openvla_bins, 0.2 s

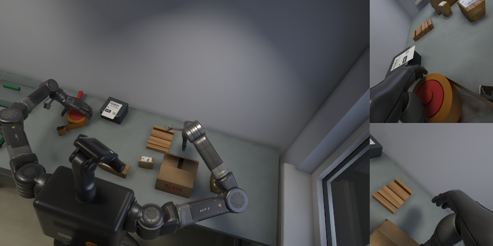R 1 70 1401, -16 61 77, 10 -77 63, 96, tips 15 -12 123, 21 106 124, 4 106 125, -12 107 121, -28 104 102. L -589 -34 1646, -9 62 78, -99 -10 -4, 96, tips 15 27 114, 21 -121 115, 4 -121 116, -12 -121 112, -28 -118 92. Base. Camera 1387, 16 -61 -77

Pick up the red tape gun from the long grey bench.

128 128 128 128 128 128 255 128 128 128 128 128 128 128 128 128 128 128 128 128 128 128 127 129 129 128 128 128 255 128 128 128 128 128 128 128 128 128 128 128 128 128 128 128 128 128 128
